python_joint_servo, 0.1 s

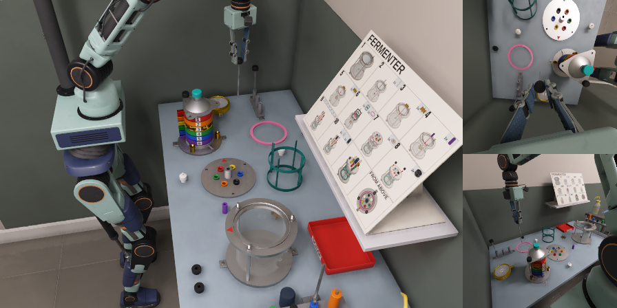R joints 28 35 58 88 -31 75 -76, 529 104 338, -2 0 -100, -93 -36 2, 25. Torso joints 430. Base. Camera 235 -1204 1065, 15 73 -67, 98 -20 0
arm.servo_j([0.480, 0.618, 1.018, 1.542, -0.533, 1.302, -1.329])
arm.gripper.move(0.025)
torso.move(0.430)
base.move(0.000, 0.000, 0.000)

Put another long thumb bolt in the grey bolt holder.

arm.servo_j([0.262, 0.711, 0.861, 1.374, -0.543, 1.301, -0.941])
arm.gripper.move(0.000)
